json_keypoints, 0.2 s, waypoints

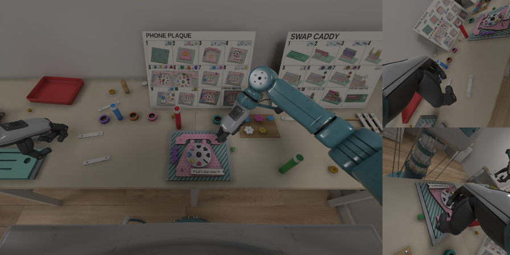R 426 -130 858, 0 0 -100, -61 79 0, 14, tips 18 27 107, 17 67 108, 7 44 74. L 346 383 947, 0 1 -100, -86 50 0, 12, tips 17 -27 106, 18 -66 108, 6 -43 74. Base. Head 0 57. Camera 126 -1 1387, 54 0 -84, 0 -100 0
{"right": {"points": [426.0, -130.1, 977.5, 436.4, -143.2, 857.5, 416.0, -116.4, 857.6], "thumb": [17.9, 26.9, 106.7], "index": [17.4, 67.2, 107.7], "middle": [6.6, 43.9, 73.7]}, "left": {"points": [345.5, 382.5, 1066.9, 331.6, 391.3, 946.9, 359.6, 375.1, 946.8], "thumb": [17.4, -27.4, 106.3], "index": [17.6, -66.4, 107.7], "middle": [5.9, -43.1, 74.0]}, "base": [0.0, 0.0, 0.000], "head": [0.000, 0.999]}

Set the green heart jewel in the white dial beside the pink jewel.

{"right": {"points": [425.7, -129.6, 977.5, 436.0, -143.0, 857.5, 415.7, -115.8, 857.5], "thumb": [17.8, 26.7, 106.7], "index": [17.5, 67.6, 107.6], "middle": [6.6, 43.9, 73.8]}, "left": {"points": [344.3, 382.6, 1066.4, 330.5, 391.4, 946.4, 358.3, 375.0, 946.3], "thumb": [17.3, -27.2, 106.3], "middle": [6.2, -43.3, 72.7]}, "base": [0.1, 0.0, 0.000], "head": [-0.001, 0.993]}
